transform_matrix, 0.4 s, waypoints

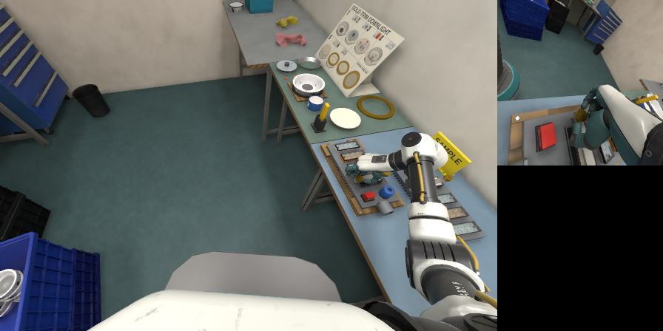R 477 -375 61, 0 0 -100, 41 91 0, 18, tips 17 24 107, 17 69 108, 7 44 74, -10 40 66, -21 39 59. Base. Camera 65 -1 709, 57 4 -82, 7 -100 0
matrix: -0.912 0.410 -0.001 0.477 0.410 0.912 0.002 -0.375 0.001 0.001 -1.000 0.061; gripper: 0.018; thumb: 0.017 0.024 0.107; index: 0.017 0.069 0.108; middle: 0.007 0.044 0.074; ring: -0.010 0.040 0.066; little: -0.021 0.039 0.059
base: 0.000 0.000 0.000

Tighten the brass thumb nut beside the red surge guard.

matrix: -0.912 0.411 -0.001 0.477 0.411 0.912 0.001 -0.374 0.002 0.001 -1.000 0.061; gripper: 0.009; thumb: 0.017 0.029 0.107; index: 0.018 0.063 0.107; middle: 0.007 0.044 0.073
base: 0.000 0.000 -0.001
